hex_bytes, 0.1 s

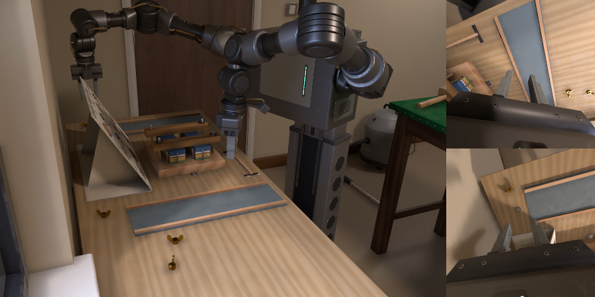R -510 509 1569, 0 100 0, 94 0 35, 40. L 36 511 1085, 0 100 0, -18 0 -98, 34. Base. Camera 661, 1 42 91, 100 -2 0

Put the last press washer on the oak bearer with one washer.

800800800800800800A29800800800800800800B017FD800813
